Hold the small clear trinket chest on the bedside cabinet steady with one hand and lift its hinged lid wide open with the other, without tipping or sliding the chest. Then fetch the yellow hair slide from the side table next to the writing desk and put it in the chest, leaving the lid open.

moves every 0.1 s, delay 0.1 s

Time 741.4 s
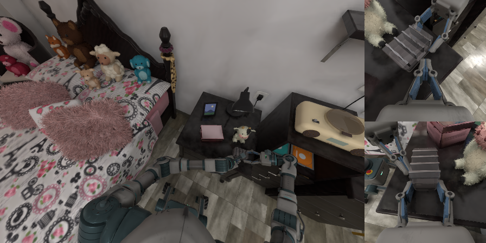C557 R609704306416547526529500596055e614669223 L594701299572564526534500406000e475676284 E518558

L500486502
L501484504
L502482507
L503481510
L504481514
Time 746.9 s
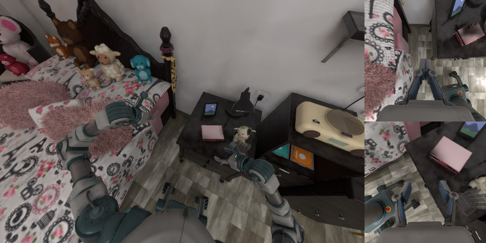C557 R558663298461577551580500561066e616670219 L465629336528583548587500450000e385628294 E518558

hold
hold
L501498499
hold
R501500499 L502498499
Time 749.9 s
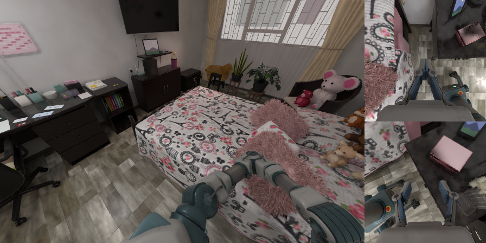C539 R558670162558577528543500410066e468677121 L615635246542583463434500425000e590634332 E620540

hold
B499501501
B496502502
B492504503
L498498501 B487506504
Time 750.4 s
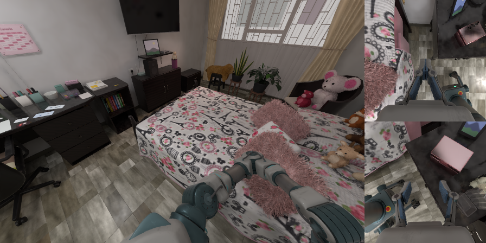C539 R558670162558577528543500410066e468677122 L614635246542583463434500425000e590634332 E620540

B482508505
B478510507
B475512509
B471514510
B467515511
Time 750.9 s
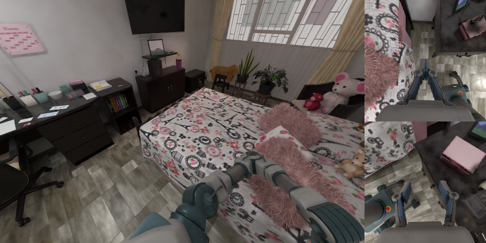C539 R558670162558576528543500410066e469677121 L614635246542583463434500425000e591634331 E620540

B463517512
B460519514
B456520515
B453521516
B450523517
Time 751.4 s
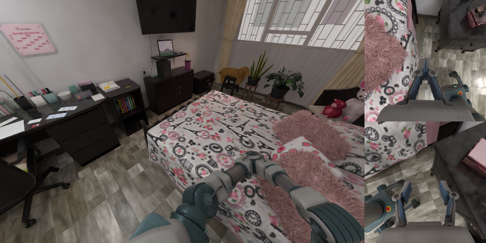C539 R558670162558577528543500410066e469677120 L614635246542583463434500425000e592634330 E620540

B447525518
B444526519
B442526520
B440527521
B438528521
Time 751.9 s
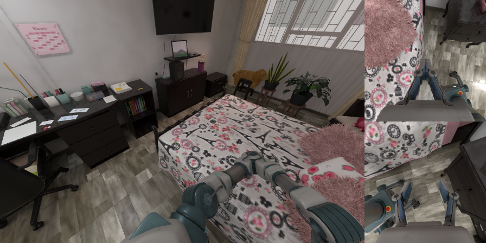C539 R558670162558577528543500410066e469677119 L614635246542583463434500425000e593634328 E620540

B436529521
B434530522
B433530523
B433530523
B433531523
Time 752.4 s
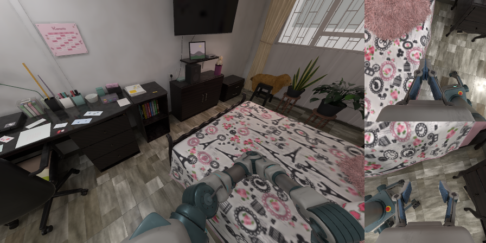C539 R558670162558577528543500410066e469677118 L614635246542583463434500425000e593634328 E620540

B432531523
B431531523
R499498500 B432531523
B432530523
B433530523
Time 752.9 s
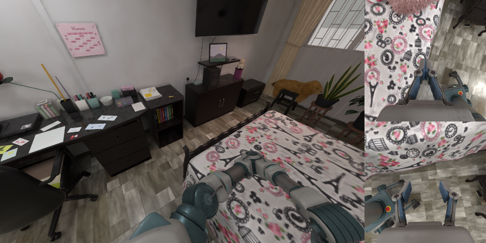C539 R558670162558577528543500410066e470677118 L615635245542583463434500425000e593634328 E620540

B434530522
B436529522
B437528522
B439528521
B441527520
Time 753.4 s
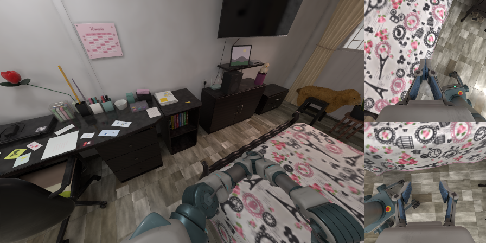C539 R558670162558577528543500410066e469677118 L614635245542583463434500425000e593634328 E620540

B443526519
B446525518
B449524517
B451522517
B454521516
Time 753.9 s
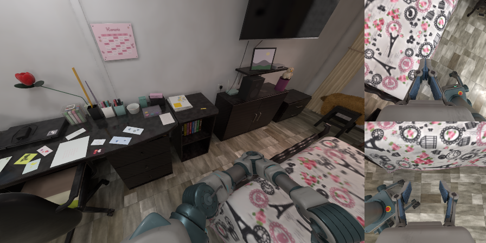C539 R558670161558577528543500410066e469677119 L614635245542583463434500425000e592634328 E620540

B458519514
B462518513
B465516512
B469514511
B473512509
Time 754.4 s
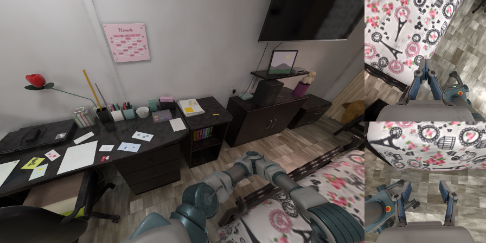C539 R558670161558577528543500410066e468677119 L614635245542583463434500425000e591634329 E620540

B477511508
B481509507
R499499500 B485507505
B489505503
B494503502
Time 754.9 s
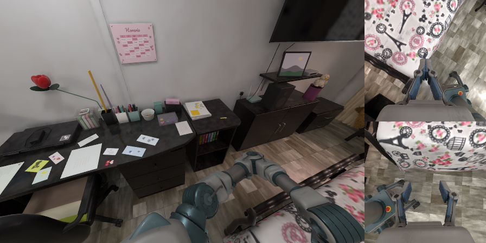C539 R558670161558577528543500410066e468677120 L614635245542583463434500425000e591634330 E620540

hold
hold
hold
hold
hold
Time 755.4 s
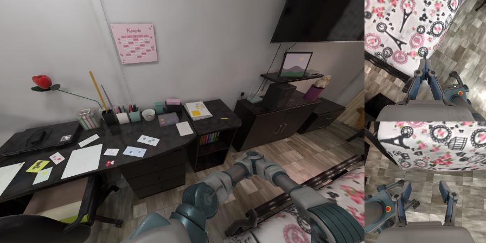C539 R558670162558577528543500410066e468677121 L614635245542583463434500425000e590634332 E620540

hold
hold
E491501
E469506
E437512
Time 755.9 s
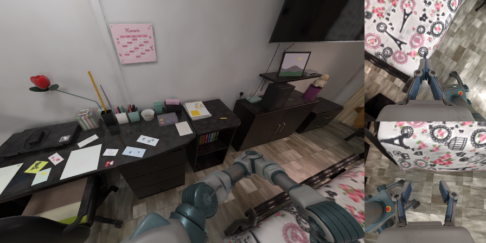C539 R559670163558577529545500411066e470677121 L614635248542583464435500424000e588634334 E619540

E404518
E378522
E362525
E358526
E368524
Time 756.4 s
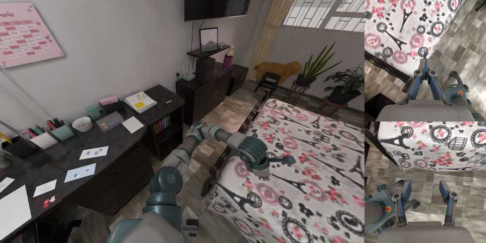C545 R586668204533577555586500449066e533674120 L586633305555583493487500401000e518632363 E586546

E390520
E422515
hold
hold
hold
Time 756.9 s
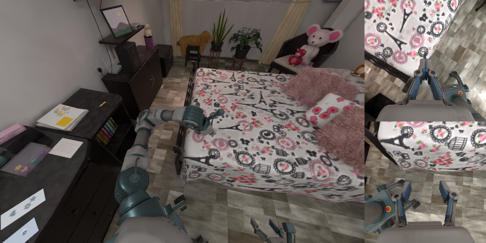C551 R588666246503577564600500495066e581673148 L542631335552583519534500406000e454630355 E558552

hold
hold
hold
hold
B500502503
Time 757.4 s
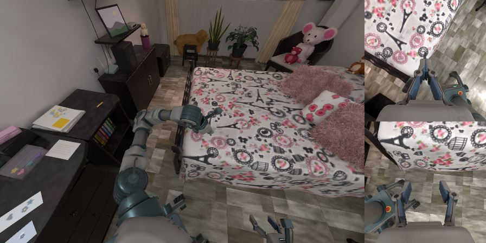C551 R588666247503577564600500496066e582673149 L540631336552583520535500406000e452630355 E557552

B499511513
B497525528
B495540544
B493552556
B492558563
